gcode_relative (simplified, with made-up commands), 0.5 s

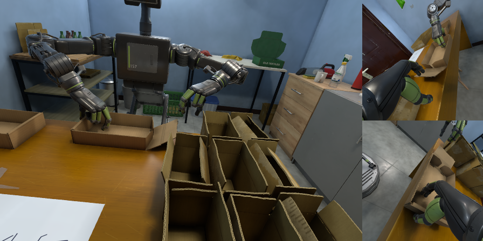R 531 -93 21, 1 -11 -99, 4 99 -10, 58, tips 15 10 124, 23 83 126, 6 83 125, -10 40 66, -21 39 60. L 498 257 99, 20 -27 -94, -56 76 -33, 66, tips 15 -6 125, 24 -87 125, 6 -87 125, -10 -40 66, -21 -39 60. Base. Camera 1134 191 384, -89 5 -46, 0 99 11

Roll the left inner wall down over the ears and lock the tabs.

T1 G91 G1 X-0.4 Y-0.1 Z-8.0 A0.0 B0.0 C0.0 S58.4
T1 M100 (index) 0.0 1.0 -0.6
T2 G91 G1 X-0.9 Y7.1 Z-47.5 A-1.2 B-0.7 C5.4 S66.3
